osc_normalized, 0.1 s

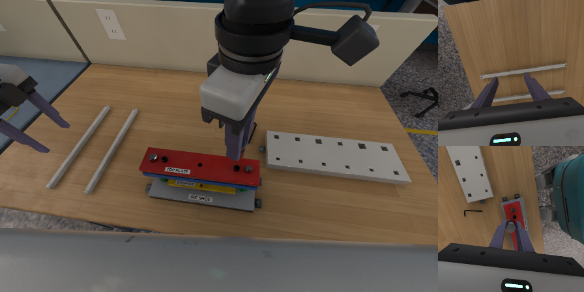R 318 -26 188, 0 -2 -100, -89 46 -1, 27. L 401 461 88, 0 0 -100, 99 -10 0, 73. Camera 141 3 450, 56 2 -83, 4 -100 0

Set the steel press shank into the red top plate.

[-0.013, 0.132, -0.005, -0.002, 0.004, 0.126, 1.00, 0.000, 0.000, 0.000, 0.000, 0.000, 0.000, -0.14]
